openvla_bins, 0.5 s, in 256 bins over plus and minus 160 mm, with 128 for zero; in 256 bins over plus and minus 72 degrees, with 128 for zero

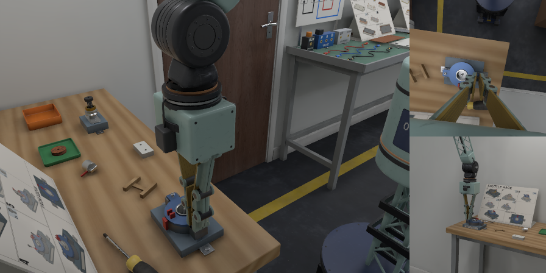R -14 151 590, 2 87 49, 55 40 -73, 8. Base. Camera 487, -2 -87 -49

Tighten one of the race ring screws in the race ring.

128 128 128 130 196 166 8 128 128 128
